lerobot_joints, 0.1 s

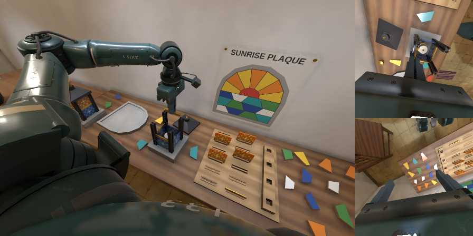R joints -14 131 35 104 -47 94 -147, 373 -303 393, 0 0 -100, 0 100 0, 110. L joints 115 70 -114 113 -83 87 -39, 404 330 183, 0 0 -100, -99 -16 0, 3. Torso joints 407. Base. Head 39 42. Camera 94 52 521, 57 46 -67, 63 -78 0
{"right_j1.pos": -13.5, "right_j2.pos": 131.1, "right_j3.pos": 35.4, "right_j4.pos": 103.7, "right_j5.pos": -47.3, "right_j6.pos": 94.3, "right_j7.pos": -146.6, "right_grip.pos": 100, "left_j1.pos": 114.8, "left_j2.pos": 69.7, "left_j3.pos": -113.8, "left_j4.pos": 113.3, "left_j5.pos": -82.5, "left_j6.pos": 86.6, "left_j7.pos": -39.4, "left_grip.pos": 2, "t1.pos": 407.4, "forward.pos": 0.0, "left.pos": 0.0, "turn_left.pos": 0.0, "pan.pos": 39.1, "tilt.pos": 42.5}

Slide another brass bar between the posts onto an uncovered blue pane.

{"right_j1.pos": -13.5, "right_j2.pos": 131.1, "right_j3.pos": 35.4, "right_j4.pos": 103.7, "right_j5.pos": -47.3, "right_j6.pos": 94.3, "right_j7.pos": -146.6, "right_grip.pos": 100, "left_j1.pos": 113.6, "left_j2.pos": 69.8, "left_j3.pos": -114.2, "left_j4.pos": 113.4, "left_j5.pos": -83.4, "left_j6.pos": 85.4, "left_j7.pos": -39.7, "left_grip.pos": 0, "t1.pos": 407.4, "forward.pos": 0.0, "left.pos": -0.2, "turn_left.pos": 0.0, "pan.pos": 39.0, "tilt.pos": 42.4}
